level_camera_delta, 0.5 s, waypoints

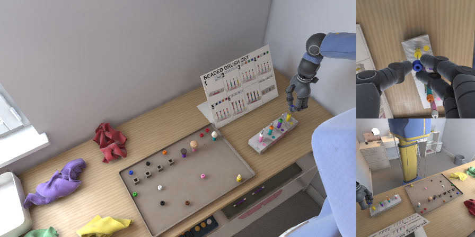R 480 1103 917, -2 100 3, 31 4 -95, 8, tips 0 -16 176, 15 17 177, -15 11 178. Base. Camera 1258, -5 79 61, 100 6 0

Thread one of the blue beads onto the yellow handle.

R499547501500500500492t500503499i500498499m500497499 B500500500
